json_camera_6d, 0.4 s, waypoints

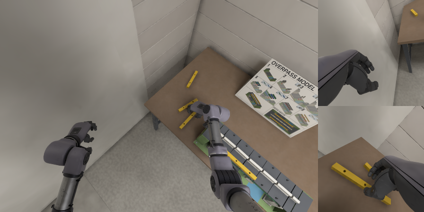R 218 51 929, 0 36 93, -72 -65 25, 32, tips 15 23 124, 23 70 125, 5 71 125, -11 40 66, -27 37 59. L -331 139 726, 0 37 93, 0 93 -37, 32, tips 15 -23 124, 23 -70 125, 5 -70 125, -11 -40 66, -27 -37 59. Base. Head 0 69. Camera 935, 0 -36 -93
{"right": {"position": [0.218, 0.051, 0.929], "rotation": [-0.695, 0.670, -0.259, -0.719, -0.649, 0.250], "gripper": 0.032, "thumb": [0.015, 0.023, 0.124], "index": [0.023, 0.070, 0.125], "middle": [0.005, 0.071, 0.125], "ring": [-0.011, 0.040, 0.066], "little": [-0.027, 0.037, 0.059]}, "left": {"position": [-0.331, 0.139, 0.726], "rotation": [1.000, 0.001, -0.003, -0.002, 0.930, -0.368], "gripper": 0.032, "thumb": [0.015, -0.023, 0.124], "index": [0.023, -0.070, 0.125], "middle": [0.005, -0.070, 0.125], "ring": [-0.011, -0.040, 0.066], "little": [-0.027, -0.037, 0.059]}, "base": [0.000, 0.000, 0.000], "head": [-0.002, 1.200]}

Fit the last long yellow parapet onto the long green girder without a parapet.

{"right": {"position": [0.217, 0.063, 0.961], "rotation": [-0.697, 0.667, -0.264, -0.717, -0.648, 0.256], "gripper": 0.032, "thumb": [0.015, 0.024, 0.124], "index": [0.022, 0.070, 0.125], "middle": [0.005, 0.070, 0.125], "ring": [-0.012, 0.040, 0.066], "little": [-0.027, 0.037, 0.059]}, "left": {"position": [-0.331, 0.139, 0.726], "rotation": [1.000, 0.001, -0.004, -0.002, 0.930, -0.369], "gripper": 0.032, "thumb": [0.015, -0.022, 0.124], "index": [0.023, -0.070, 0.125], "middle": [0.005, -0.070, 0.125], "ring": [-0.012, -0.040, 0.066], "little": [-0.027, -0.038, 0.059]}, "base": [0.000, 0.000, 0.000], "head": [-0.004, 1.200]}
